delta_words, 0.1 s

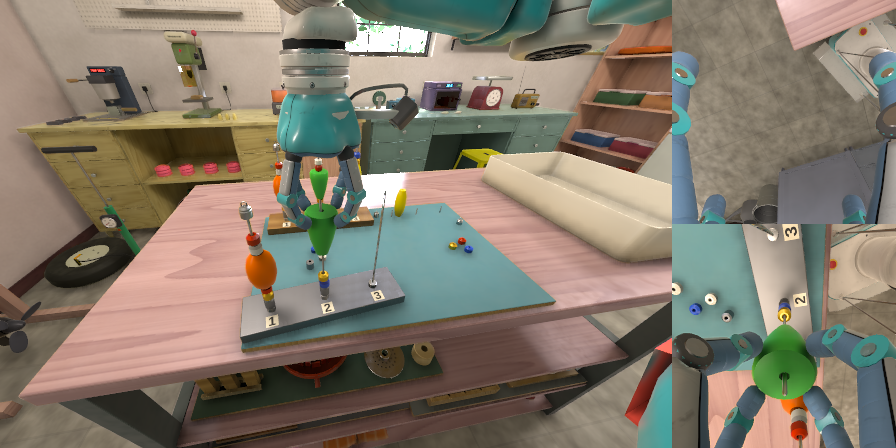R -18 142 239, 0 100 0, -63 0 -78, 42, tips 0 -27 123, 28 0 123, 0 28 123, -28 0 123. L -429 -63 117, 0 100 0, 85 0 53, 126, tips 0 73 123, 73 0 123, 0 -73 123, -73 0 123. Base. Head -32 34. Camera 340, 0 57 82, 100 0 0

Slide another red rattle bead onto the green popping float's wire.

R right 5 up 26 away 4 tipaway 0 open 5t500498500i502500500m500502500r498500500 L right 0 B500500500 E500500
